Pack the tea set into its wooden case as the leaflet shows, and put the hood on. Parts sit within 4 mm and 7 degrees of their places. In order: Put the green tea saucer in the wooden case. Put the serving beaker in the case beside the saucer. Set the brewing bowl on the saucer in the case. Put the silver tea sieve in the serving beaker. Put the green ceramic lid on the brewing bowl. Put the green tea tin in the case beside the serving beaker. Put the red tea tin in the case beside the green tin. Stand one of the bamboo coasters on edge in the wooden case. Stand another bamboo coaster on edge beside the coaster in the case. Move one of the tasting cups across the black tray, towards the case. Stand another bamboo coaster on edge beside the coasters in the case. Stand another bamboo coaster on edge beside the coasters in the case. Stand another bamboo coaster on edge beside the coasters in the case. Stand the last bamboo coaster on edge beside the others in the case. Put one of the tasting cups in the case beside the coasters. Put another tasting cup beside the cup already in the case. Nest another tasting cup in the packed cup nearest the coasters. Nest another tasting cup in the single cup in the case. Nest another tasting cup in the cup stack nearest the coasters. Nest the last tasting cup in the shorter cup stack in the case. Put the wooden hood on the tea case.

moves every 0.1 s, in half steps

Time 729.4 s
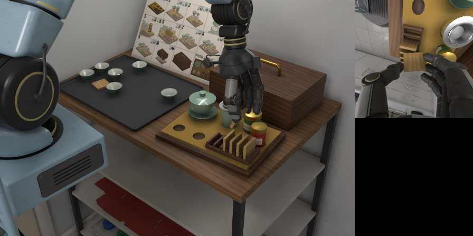C534 R539677511514595474551516585052t500463676i530531677m500538679r470531677e467518501

R464504495506502469500t500506499m500492499
R466504498508502471500i500501500
R468508498512504471500t500504499m500492499r500501500
R470510496512506473500m500492498
R470512496510506473500i500501500
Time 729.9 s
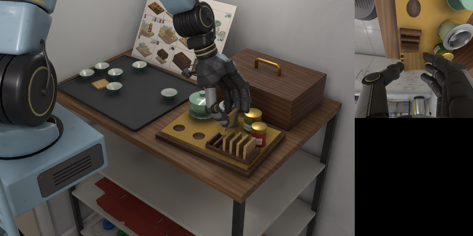C534 R531678510537591482555494583052t500463676i530531677m500539679r470531677e445517511

R472516496507508475500
R474522499505508474500t500505499m500491499
R480528497499510474500t500506499i500499500r500499500
R486530500497508477500t500507499
R492528503496504485500m500491498
